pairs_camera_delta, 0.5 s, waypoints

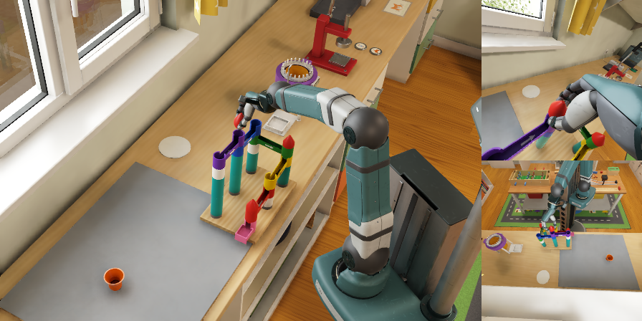R 0 -119 1910, -44 66 60, -2 -68 73, 31, tips 16 22 124, 21 68 125, 4 68 125. Base. Camera 1573, 5 -72 -70

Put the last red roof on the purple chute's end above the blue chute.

position x=-3 y=+13 z=+15 rotation rx=-1.8 ry=+0.8 rz=-1.6 grip=-15 thumb thumb_x=+2 thumb_y=+19 thumb_z=-5 index index_x=-1 index_y=-14 index_z=-4 middle middle_x=+0 middle_y=-6 middle_z=-2 | base forward=+0 left=+0 turn_left=+0.0
